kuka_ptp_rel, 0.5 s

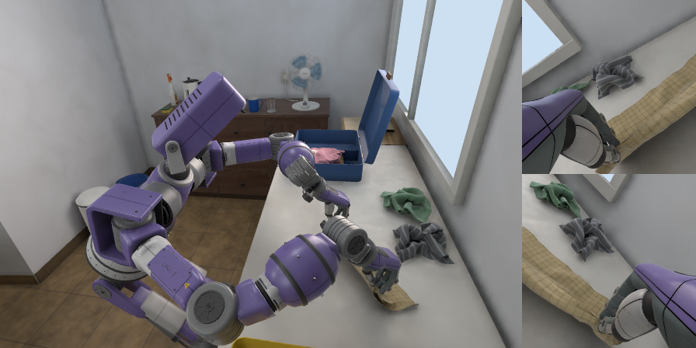R joints 114 35 -64 80 70 -70 11, 671 -126 74, 1 1 -100, 87 50 1, 0, tips 17 43 124, 20 56 126, 6 52 126, -13 47 122. L joints 122 33 -79 108 52 -99 86, 575 89 73, 1 1 -100, -95 -30 -2, 0, tips 15 -39 125, 21 -53 125, 6 -51 125, -13 -47 122. Torso joints 283. Base. Camera 555 -680 690, -23 84 -49, 97 22 -7

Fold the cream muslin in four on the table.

R: PTP_REL {A1 7.05, A2 -3.88, A3 1.20, A4 -7.76, A5 4.14, A6 -3.09, A7 -5.03}
L: PTP_REL {A1 6.83, A2 0.13, A3 2.27, A4 -3.47, A5 4.79, A6 -0.35, A7 -6.04}
SET_torso({t1 -0.8})
